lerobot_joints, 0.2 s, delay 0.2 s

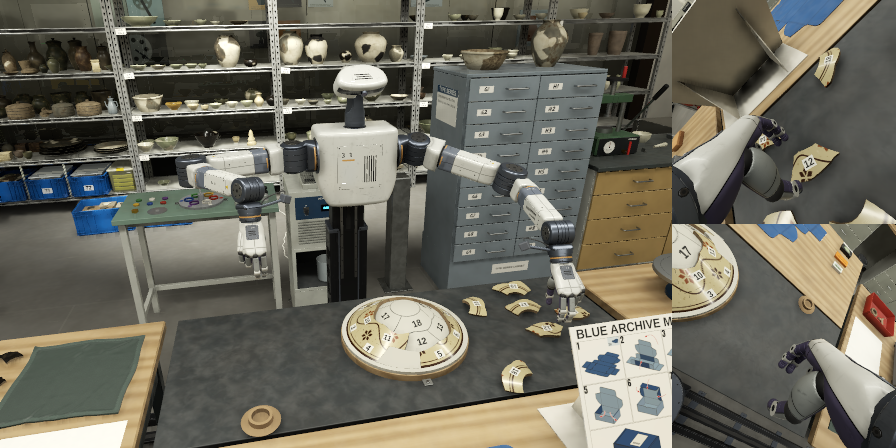R joints 88 80 -86 116 81 -79 37, 451 -370 213, -35 -1 -94, 94 0 -35, 49, tips 15 15 124, 24 79 125, 6 79 125, -10 40 66, -22 39 59. L joints 67 55 -76 64 79 -50 1, 659 450 83, -11 3 -99, -99 12 11, 63, tips 15 -8 124, 24 -86 125, 7 -85 126, -10 -40 66, -21 -39 60. Torso joints 769. Base. Camera 1643 -366 849, -90 17 -40, 19 98 -2
{"right_j1.pos": 88.1, "right_j2.pos": 79.7, "right_j3.pos": -85.6, "right_j4.pos": 115.6, "right_j5.pos": 80.7, "right_j6.pos": -79.0, "right_j7.pos": 36.5, "right_grip.pos": 51, "right_thumb_x.pos": 15.1, "right_thumb_y.pos": 14.9, "right_thumb_z.pos": 124.3, "right_index_x.pos": 23.8, "right_index_y.pos": 78.7, "right_index_z.pos": 125.3, "right_middle_x.pos": 6.0, "right_middle_y.pos": 78.8, "right_middle_z.pos": 125.1, "right_ring_x.pos": -9.8, "right_ring_y.pos": 40.4, "right_ring_z.pos": 65.8, "right_little_x.pos": -21.6, "right_little_y.pos": 39.5, "right_little_z.pos": 59.3, "left_j1.pos": 67.5, "left_j2.pos": 55.5, "left_j3.pos": -75.7, "left_j4.pos": 64.0, "left_j5.pos": 79.1, "left_j6.pos": -50.0, "left_j7.pos": 1.1, "left_grip.pos": 65, "left_thumb_x.pos": 14.6, "left_thumb_y.pos": -7.7, "left_thumb_z.pos": 124.5, "left_index_x.pos": 23.8, "left_index_y.pos": -85.5, "left_index_z.pos": 125.2, "left_middle_x.pos": 6.7, "left_middle_y.pos": -85.3, "left_middle_z.pos": 125.5, "left_ring_x.pos": -9.8, "left_ring_y.pos": -39.9, "left_ring_z.pos": 65.8, "left_little_x.pos": -21.4, "left_little_y.pos": -38.6, "left_little_z.pos": 59.7, "t1.pos": 769.3, "forward.pos": 0.0, "left.pos": 0.0, "turn_left.pos": 0.0}

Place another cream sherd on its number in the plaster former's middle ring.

{"right_j1.pos": 88.1, "right_j2.pos": 79.7, "right_j3.pos": -85.6, "right_j4.pos": 115.6, "right_j5.pos": 80.7, "right_j6.pos": -79.0, "right_j7.pos": 36.5, "right_grip.pos": 51, "right_thumb_x.pos": 15.3, "right_thumb_y.pos": 15.2, "right_thumb_z.pos": 124.3, "right_index_x.pos": 23.8, "right_index_y.pos": 78.6, "right_index_z.pos": 125.2, "right_middle_x.pos": 6.0, "right_middle_y.pos": 78.9, "right_middle_z.pos": 125.1, "right_ring_x.pos": -9.9, "right_ring_y.pos": 40.4, "right_ring_z.pos": 65.2, "right_little_x.pos": -21.7, "right_little_y.pos": 39.7, "right_little_z.pos": 58.8, "left_j1.pos": 62.6, "left_j2.pos": 52.9, "left_j3.pos": -75.6, "left_j4.pos": 60.9, "left_j5.pos": 78.4, "left_j6.pos": -44.6, "left_j7.pos": 0.1, "left_grip.pos": 66, "left_thumb_x.pos": 14.6, "left_thumb_y.pos": -7.4, "left_thumb_z.pos": 124.5, "left_index_x.pos": 23.7, "left_index_y.pos": -85.5, "left_index_z.pos": 125.2, "left_middle_x.pos": 6.6, "left_middle_y.pos": -85.5, "left_middle_z.pos": 125.5, "left_ring_x.pos": -9.8, "left_ring_y.pos": -40.0, "left_ring_z.pos": 65.8, "left_little_x.pos": -21.0, "left_little_y.pos": -39.1, "left_little_z.pos": 59.4, "t1.pos": 769.3, "forward.pos": 0.0, "left.pos": -0.2, "turn_left.pos": 0.0}
